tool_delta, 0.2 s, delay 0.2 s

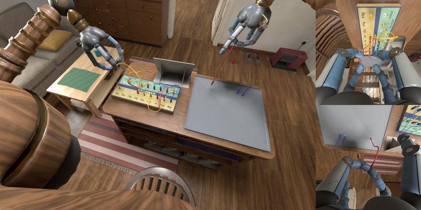R 406 399 643, -8 100 5, -59 -9 80, 0, tips 0 -7 162, 115 0 177, 0 8 162, -116 0 177. L -227 449 557, 49 86 -16, -36 37 86, 49, tips 0 34 179, 35 0 179, 0 -35 179, -35 0 179. Base. Camera 722, 0 83 55, 100 0 0

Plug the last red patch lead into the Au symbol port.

R513523404498500490500t500504497i501500500m500492494r500500500 L500500500500500500499t500500500i500500500m500500500r500500500 B500500500
